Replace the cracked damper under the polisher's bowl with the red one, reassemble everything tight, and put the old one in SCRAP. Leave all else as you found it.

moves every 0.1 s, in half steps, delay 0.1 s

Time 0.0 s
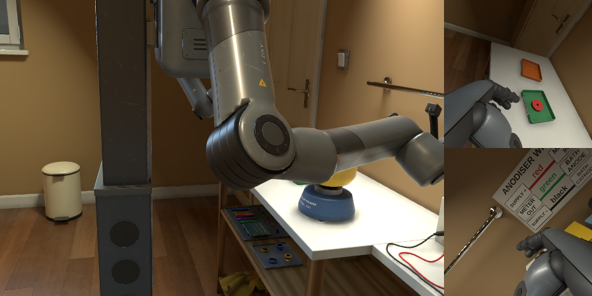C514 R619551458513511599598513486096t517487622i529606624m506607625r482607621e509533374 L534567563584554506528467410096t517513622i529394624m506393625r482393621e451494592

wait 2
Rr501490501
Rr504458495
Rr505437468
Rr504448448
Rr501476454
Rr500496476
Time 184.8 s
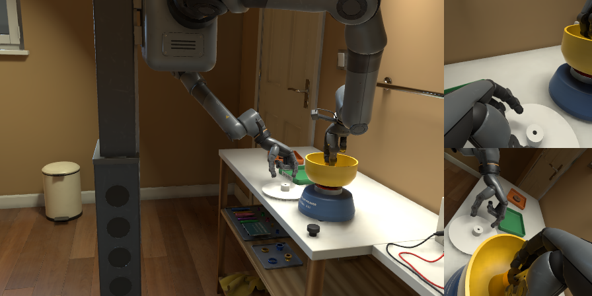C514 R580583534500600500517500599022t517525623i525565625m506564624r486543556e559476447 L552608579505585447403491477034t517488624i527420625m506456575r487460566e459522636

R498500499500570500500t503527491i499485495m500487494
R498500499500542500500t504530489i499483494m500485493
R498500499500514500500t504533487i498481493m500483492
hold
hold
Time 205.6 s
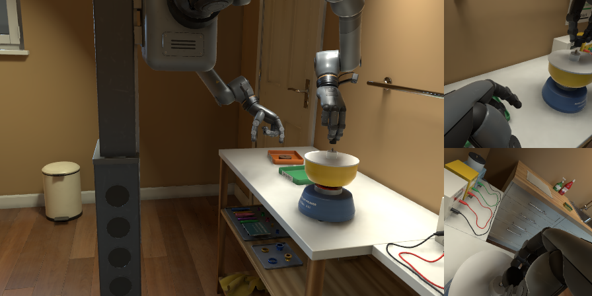C514 R580562534500600500496500400024t517525623i525567625m506564625r486543556e560462493 L538581590496584446401491493053t517501624i528407625m506456575r487460567e452489650

hold
hold
L501500498
hold
hold
L500500500
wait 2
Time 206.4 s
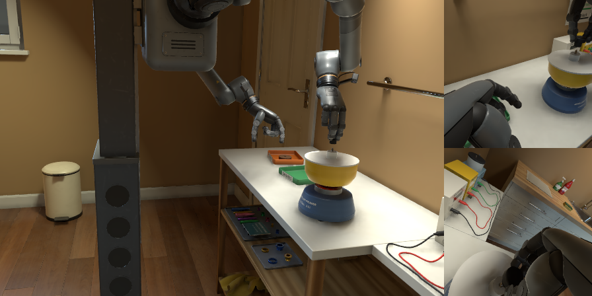C514 R580562534500600500496500400024t517525623i525567625m506564625r486543556e560462493 L538581590496584446401491493053t517501624i528407625m506456575r487460567e452489650

R500502500497500501500t504525493
R500506500
R500512500496500502500
R500516500
R500518500498500499500
R500516500
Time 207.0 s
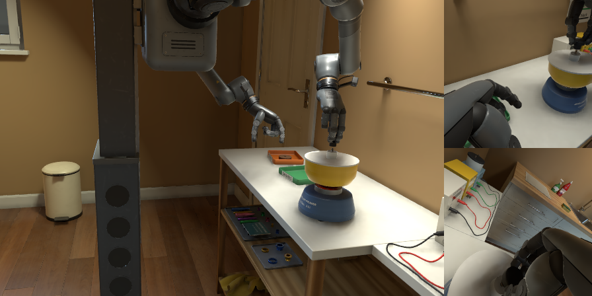C514 R580564534499600497496497400024t518525624i525567625m506563625r486543556e560464495 L538581590496584446401491493053t517501624i528407625m506456575r487460567e452489650

R500512500
R500508500 L500500500
R502504501500500500500
hold
hold
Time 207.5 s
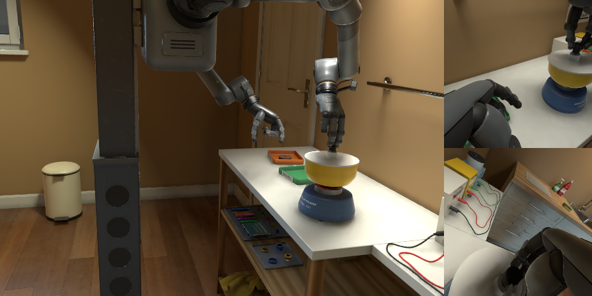C514 R580567533500600497496497400024t518525624i525567625m506563625r486543556e560466496 L538581590496584447401491493053t517501624i528407625m506456575r487460567e452489650

R502504501503506499500
R500502500507514500500
R502502501506528499500
R502504501503544499500
R502504501500564500500
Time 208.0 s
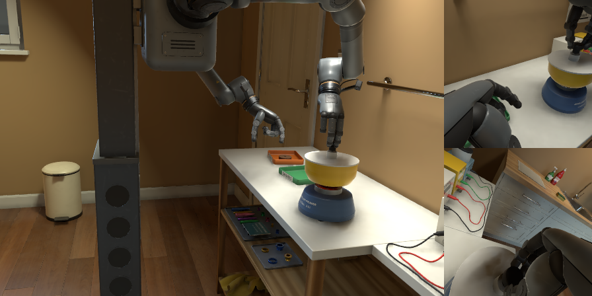C514 R580567533500600500480500402024t518525624i525567625m506563625r486543556e560467494 L538581590496584447401491493053t517501624i528407625m506456575r487460567e452489650

R502504501500584500500
R502504501502600501500
R503504499502608501500e508528457
R503504499502610501500t502525492m500487494
R503504499500610500500
